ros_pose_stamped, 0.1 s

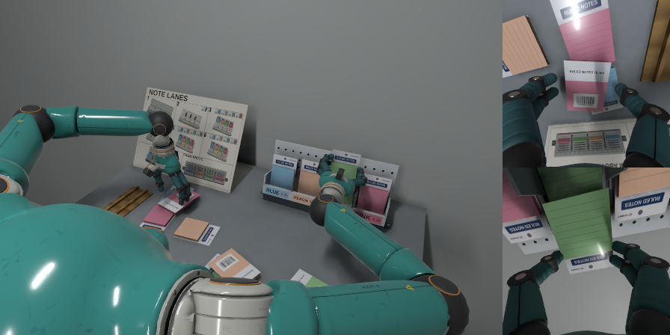R 680 -255 176, 100 2 -7, -1 99 14, 69, tips 0 -42 146, 12 45 146, -12 43 147. L 492 221 59, 0 -1 -100, 19 98 -1, 86, tips 0 52 145, 12 -51 147, -12 -51 147. Base. Camera -161 -363 690, 76 36 -54, 43 -90 -1
right_pose: {position: {x: 0.6805, y: -0.2554, z: 0.1755}, orientation: {x: 0.046, y: 0.729, z: 0.054, w: 0.681}}
right_gripper: {position: 0.0692}
right_thumb: {thumb_x: 0.0000, thumb_y: -0.0425, thumb_z: 0.1456}
right_index: {index_x: 0.0115, index_y: 0.0446, index_z: 0.1465}
right_middle: {middle_x: -0.0115, middle_y: 0.0430, middle_z: 0.1469}
left_pose: {position: {x: 0.4923, y: 0.2209, z: 0.0588}, orientation: {x: -0.097, y: -0.995, z: 0.007, w: 0.000}}
left_gripper: {position: 0.0857}
left_thumb: {thumb_x: 0.0000, thumb_y: 0.0521, thumb_z: 0.1455}
left_index: {index_x: 0.0115, index_y: -0.0507, index_z: 0.1467}
left_middle: {middle_x: -0.0115, middle_y: -0.0506, middle_z: 0.1468}
base: {forward: 0.0000, left: 0.0000, turn_left: 0.000}

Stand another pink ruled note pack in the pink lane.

right_pose: {position: {x: 0.6847, y: -0.2551, z: 0.1584}, orientation: {x: 0.050, y: 0.733, z: 0.058, w: 0.676}}
right_gripper: {position: 0.0547}
right_thumb: {thumb_x: 0.0000, thumb_y: -0.0317, thumb_z: 0.1446}
right_index: {index_x: 0.0115, index_y: 0.0341, index_z: 0.1456}
right_middle: {middle_x: -0.0115, middle_y: 0.0338, middle_z: 0.1464}
left_pose: {position: {x: 0.4909, y: 0.2208, z: 0.0468}, orientation: {x: -0.097, y: -0.995, z: 0.007, w: 0.001}}
left_gripper: {position: 0.0862}
left_thumb: {thumb_x: 0.0000, thumb_y: 0.0524, thumb_z: 0.1455}
left_index: {index_x: 0.0115, index_y: -0.0514, index_z: 0.1466}
left_middle: {middle_x: -0.0115, middle_y: -0.0507, middle_z: 0.1468}
